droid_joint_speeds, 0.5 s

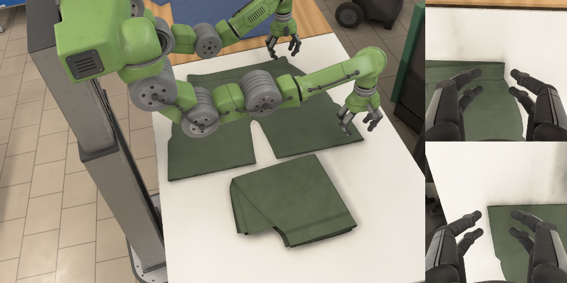R joints 5 33 48 17 138 122 -38, 652 -245 55, 0 0 -100, -99 15 0, 50, tips 18 -33 147, 18 33 146, -18 33 147, -18 -33 146. L joints 0 25 29 62 113 156 -76, 602 199 54, 0 0 -100, 99 -15 0, 49, tips 18 32 146, 18 -33 147, -18 -33 147, -18 33 147. Torso joints 664. Base. Camera 65 -993 1064, 11 65 -75, 94 -31 -13

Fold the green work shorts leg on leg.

[0.00, -0.02, 0.02, 0.01, 0.00, 0.01, 0.00, 0.60, 0.000, 0.000, 0.000, 0.000, 0.000, 0.000, 0.000, 0.000, 0.000, 0.000, 0.000, 0.000, 0.00, -0.01, 0.00, 0.01, 0.00, 0.00, 0.00, 0.60, 0.000, 0.000, 0.000, 0.000, 0.000, 0.000, 0.000, 0.000, 0.000, 0.000, 0.000, 0.000, 0.000, 0.000, 0.000, 0.000]
